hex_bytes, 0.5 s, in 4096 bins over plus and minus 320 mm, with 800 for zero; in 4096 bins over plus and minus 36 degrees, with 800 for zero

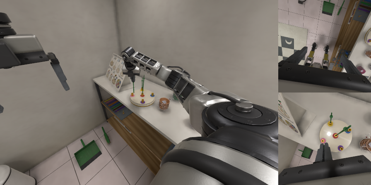R -43 312 609, 7 93 37, 98 -1 -17, 2. L -247 131 179, 0 100 0, 71 0 71, 110. Base. Head -45 35. Camera 504, 0 57 82, 100 0 0

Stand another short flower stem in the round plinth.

84E79887781880980AFFF800800800800800800000800800800800800
